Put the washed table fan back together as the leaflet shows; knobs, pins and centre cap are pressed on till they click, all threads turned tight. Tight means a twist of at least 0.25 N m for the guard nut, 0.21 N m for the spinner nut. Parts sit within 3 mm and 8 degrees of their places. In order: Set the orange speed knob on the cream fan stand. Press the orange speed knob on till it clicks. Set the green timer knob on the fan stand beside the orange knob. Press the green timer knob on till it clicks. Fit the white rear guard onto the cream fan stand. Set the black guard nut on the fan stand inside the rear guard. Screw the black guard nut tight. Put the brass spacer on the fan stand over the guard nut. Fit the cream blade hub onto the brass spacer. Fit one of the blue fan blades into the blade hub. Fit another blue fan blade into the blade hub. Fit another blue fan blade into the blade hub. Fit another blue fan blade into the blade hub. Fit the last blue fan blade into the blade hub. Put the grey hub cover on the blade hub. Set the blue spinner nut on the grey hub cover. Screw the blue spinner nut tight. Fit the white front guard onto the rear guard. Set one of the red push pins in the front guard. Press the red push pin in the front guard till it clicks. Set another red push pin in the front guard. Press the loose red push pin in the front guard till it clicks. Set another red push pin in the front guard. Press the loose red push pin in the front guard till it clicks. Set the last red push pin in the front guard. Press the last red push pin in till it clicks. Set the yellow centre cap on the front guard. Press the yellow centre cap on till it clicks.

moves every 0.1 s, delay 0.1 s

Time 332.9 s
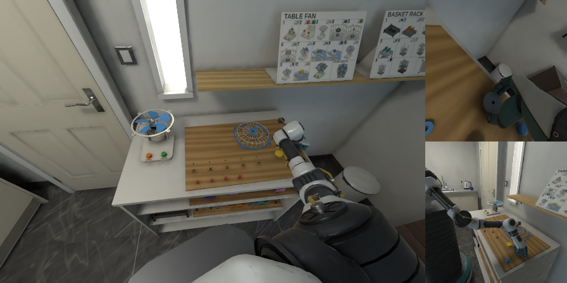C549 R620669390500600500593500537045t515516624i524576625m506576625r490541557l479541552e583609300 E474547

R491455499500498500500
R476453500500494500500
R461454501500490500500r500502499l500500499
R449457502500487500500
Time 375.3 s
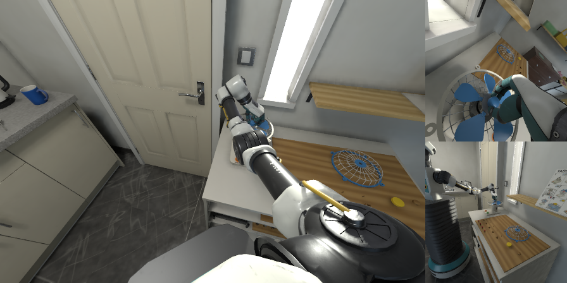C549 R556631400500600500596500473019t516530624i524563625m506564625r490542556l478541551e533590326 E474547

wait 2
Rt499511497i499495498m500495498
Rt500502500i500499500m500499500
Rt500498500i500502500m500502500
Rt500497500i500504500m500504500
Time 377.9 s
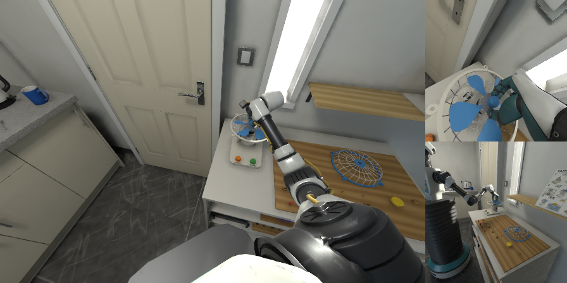C548 R556631400501600499478501598029t515525625i524568625m506569625r490541565l478539559e580608303 E474547

R500498500500447501500
R500497500500449502500
R501497500500450501500
R500497500500452501500
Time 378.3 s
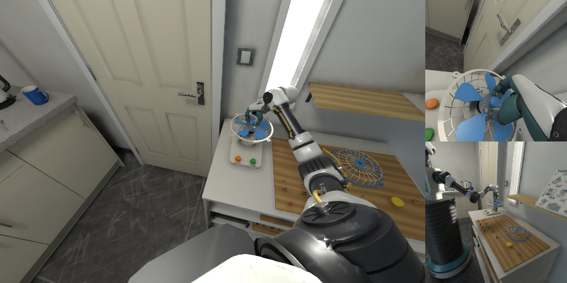C548 R556631400501600500427501569029t515525625i524568625m506569625r490541566l478539559e584601307 E474547

R500498500500454501500
R498498499500460501500
R498497498500474500500
hold
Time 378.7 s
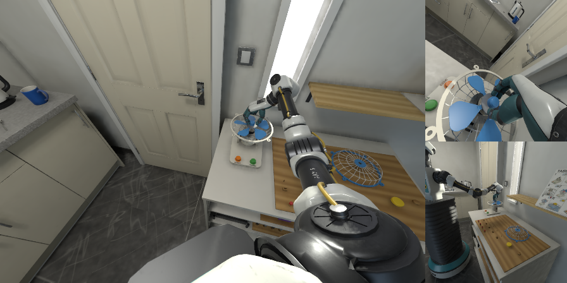C549 R556631401499600500402499520029t515525625i524568625m506569625r490541566l478539559e573593319 E474547

hold
R501498497t500506499i499495500m500496500
hold
Rt500505500i500495500m500496500
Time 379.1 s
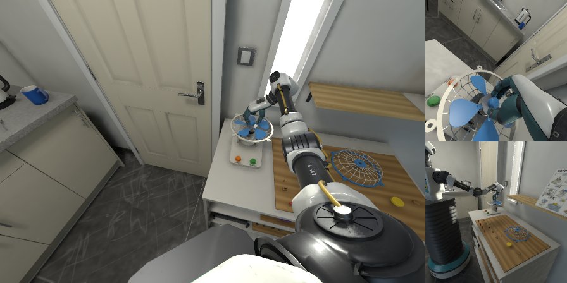C549 R556631401500600500401500515023t515528624i524565625m506567625r490541566l478539559e571591322 E474547

Rt499500500i500499500m500501500
Rt500507498i500497499m500497499r500500499
Rt501514496i499494498m500494498r500500497l501500497
Rt502519494i499492497m500492497
R499499498r500500497
R499499498500504500500i498491498m499492498r500500497l501501498
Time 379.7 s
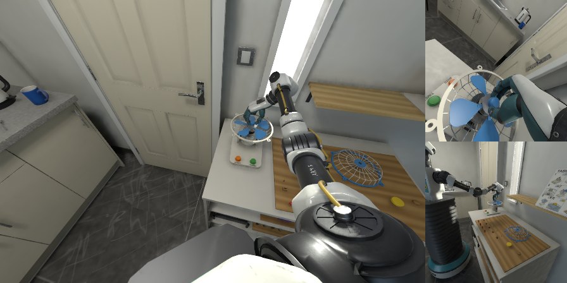C549 R556631401500600500401500516020t516529624i524564625m506565625r490541563l479539557e570591322 E474547

R500499499500518500500t501517495l501501498
R500499499501533500500r500500497l500500498
R500499498501543500500m500493497l500500498
R499499498501547500500r500501497l500500498
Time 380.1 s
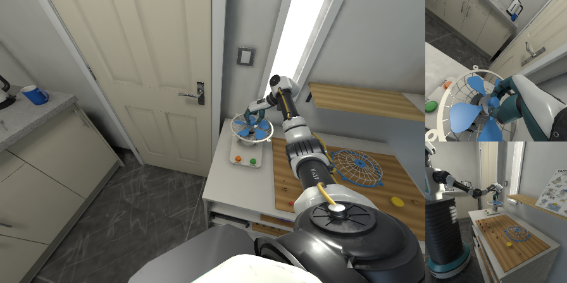C548 R556631401501600500409500541020t516530624i523564625m506565625r490540560l479540554e580597313 E474547

R499499499500549500500
R499499499500552500500i499491497m500492497r500501498l500501498
R499499499501553500500
R500499499501556500500r500501498
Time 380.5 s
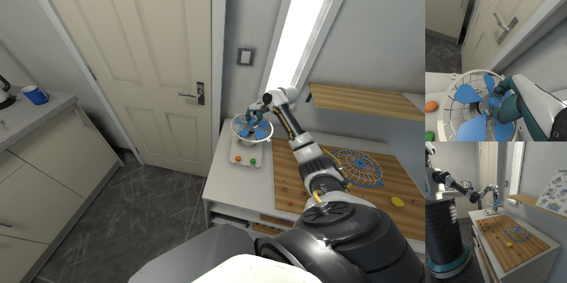C548 R556631401500600499450501587019t515530624i524563625m506565625r490541558l479541552e584605304 E474547

R500499499501559500500
R501499499500563500500
R501499499500564499500
R501499499499565499500
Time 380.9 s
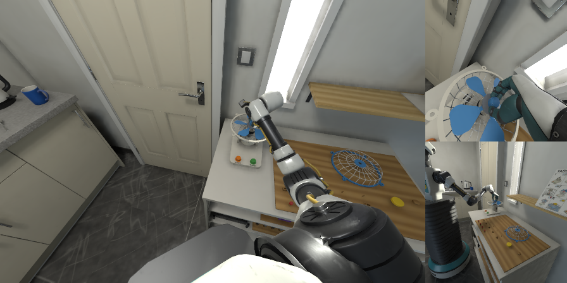C548 R556631401499600500523500597019t515530624i524563625m506565625r490542556l478541551e566614305 E474547

R501499498499565499500
R501499498499563499500
R501499497499563499500t501515496i498493498r499501499l500501500
R501499497499559499500t501517495i498492498
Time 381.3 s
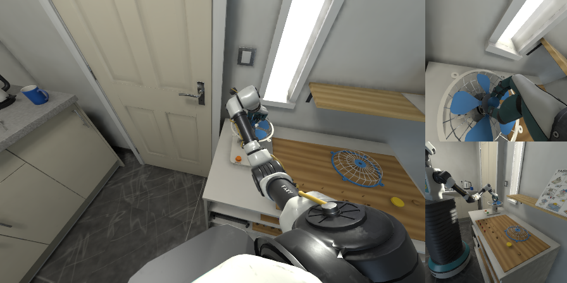C549 R556632401499600500587501550019t516530624i524563625m506565625r490542556l478541551e544609315 E474547

R501499497500552499500
R501499497500545499500
R501499496499537500500
R501499496499524500500
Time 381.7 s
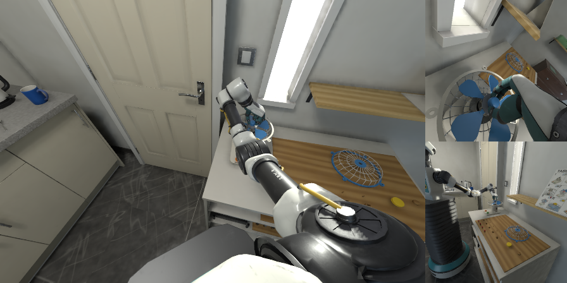C549 R556631401500600501599500487019t516529624i524563625m506564625r490543556l478542551e535594325 E474547

R501499496499511500500
hold
hold
Rt500517495
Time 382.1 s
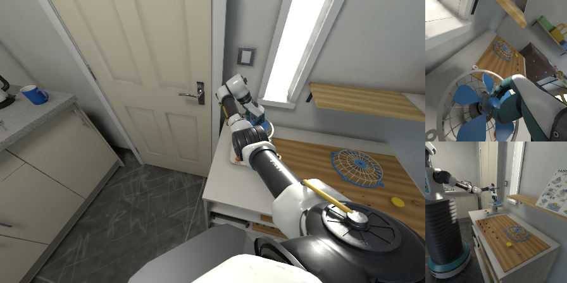C549 R556631401500600500596500472019t516529624i524563625m506564625r490543556l478542551e533589327 E474547

Rt500508498i499496499m500497499
Rt500499500i500501500m500501500
Rt500498500i500502500m500502500
Rt500497500i500504500m500504500
Rm500503500
R500498498
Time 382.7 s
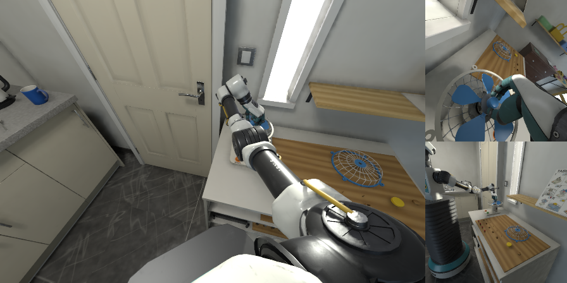C549 R556632400500600500596500472027t516525624i524566625m506567625r490543556l478542551e533590327 E474547

hold
hold
hold
hold
R500498499500491500500
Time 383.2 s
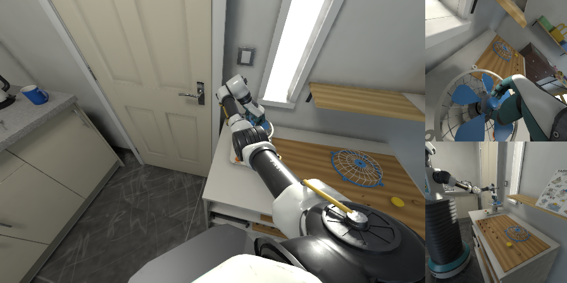C549 R556632400500600499596500472028t516525624i524567625m506568625r490543556l478542551e533590327 E474547

R500497499500477500500
R500498498500466500500i500501500r500499501l500499501
R500498497501458500500t499500500r500499502l500500503
R499498498501450500500i500501500r500498506l500499503
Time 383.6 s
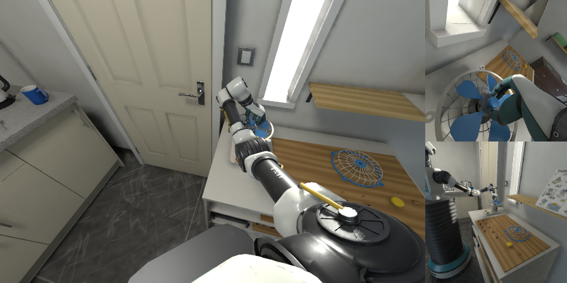C549 R557631400500600500600500508028t516525624i524568625m506568625r490542557l478541552e538602320 E474547

R499498498500443500500m500501500r500499504l501498506
R499498499500438500500r501497504l501499504
R500498499500436500500r501498503
R499497499500436500500r500499503l500500502
